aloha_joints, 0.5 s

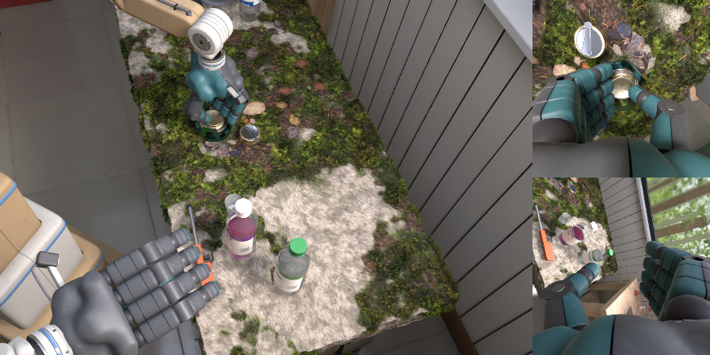R joints 23 8 98 68 -77 -28, 580 -2 364, 32 88 -34, 47 16 87, 79, tips 0 -54 181, 43 51 184, 14 51 184, -14 51 184, -43 51 184. L joints -5 42 94 41 -88 68, 352 497 67, 0 1 -100, -39 -92 -1, 25, tips 0 27 180, 43 -24 184, 14 -24 184, -14 -24 184, -43 -24 184. Torso joints 689. Camera 781 -204 1094, -19 49 -85, 89 45 7
[-0.084, 0.732, 1.641, 0.721, -1.541, 1.193, 0.16, 0.000, 0.027, 0.180, 0.043, -0.024, 0.184, 0.014, -0.024, 0.184, -0.014, -0.024, 0.184, -0.043, -0.024, 0.184, 0.401, 0.137, 1.714, 1.179, -1.344, -0.497, 0.51, 0.000, -0.054, 0.181, 0.043, 0.051, 0.184, 0.014, 0.051, 0.184, -0.014, 0.051, 0.184, -0.043, 0.051, 0.184, 0.689]

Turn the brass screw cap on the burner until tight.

[-0.080, 0.709, 1.605, 0.700, -1.519, 1.167, 0.07, 0.000, 0.021, 0.178, 0.043, -0.021, 0.183, 0.014, -0.021, 0.183, -0.014, -0.021, 0.183, -0.043, -0.021, 0.183, 0.404, 0.134, 1.710, 1.176, -1.344, -0.497, 0.51, 0.000, -0.055, 0.181, 0.043, 0.051, 0.184, 0.014, 0.052, 0.184, -0.014, 0.051, 0.184, -0.043, 0.051, 0.184, 0.689]
